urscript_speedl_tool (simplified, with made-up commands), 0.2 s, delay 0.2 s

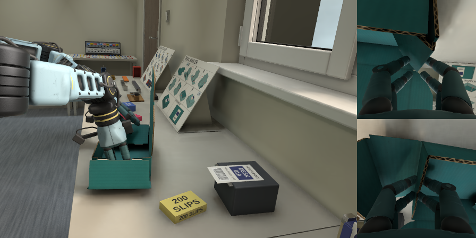R -127 358 650, 25 97 5, -26 2 97, 0, tips 19 -3 128, 19 9 129, -19 5 126, -19 -8 127. L -137 317 876, 73 68 6, -16 9 98, 24, tips 18 21 132, 19 -20 131, -19 -16 131, -19 16 131. Base. Camera 397, 2 31 95, 100 -6 0

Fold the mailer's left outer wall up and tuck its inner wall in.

right: speedl(in_tool([0.000, 0.000, 0.000, 0.00, 0.00, 0.00]), a=5)
right: rq_move(255)
right: set_thumb([0.000, 0.000, 0.000])
right: set_index([0.000, 0.000, 0.000])
right: set_middle([0.000, 0.000, 0.000])
right: set_ring([0.000, 0.000, 0.000])
left: speedl(in_tool([0.043, -0.007, 0.042, -0.09, 0.00, 0.22]), a=5)
left: rq_move(192)
left: set_thumb([0.000, 0.000, 0.000])
left: set_index([0.000, 0.000, 0.000])
left: set_middle([0.000, 0.000, 0.000])
left: set_ring([0.000, 0.000, 0.000])
set_base([0.000, 0.000, 0.00])
